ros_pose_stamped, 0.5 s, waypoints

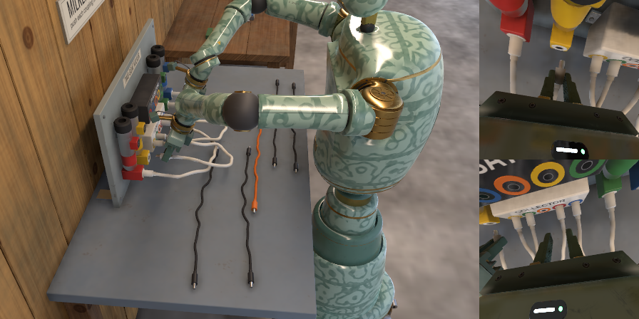R 588 -104 131, 42 -1 -91, -2 -100 0, 27. L 608 65 81, 42 -2 -91, -4 -100 1, 17. Base. Camera 339 1166 983, 3 -77 -64, -100 -5 1
right_pose: {position: {x: 0.5882, y: -0.1042, z: 0.1305}, orientation: {x: 0.976, y: -0.012, z: 0.216, w: 0.001}}
right_gripper: {position: 0.0273}
left_pose: {position: {x: 0.6080, y: 0.0646, z: 0.0811}, orientation: {x: 0.977, y: -0.017, z: 0.214, w: 0.007}}
left_gripper: {position: 0.0171}
base: {forward: 0.0000, left: 0.0000, turn_left: 0.000}

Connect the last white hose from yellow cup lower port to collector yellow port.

right_pose: {position: {x: 0.5884, y: -0.1041, z: 0.1303}, orientation: {x: 0.976, y: -0.014, z: 0.217, w: 0.003}}
left_pose: {position: {x: 0.6199, y: 0.0727, z: 0.0817}, orientation: {x: 0.977, y: -0.013, z: 0.214, w: 0.007}}
left_gripper: {position: 0.0000}
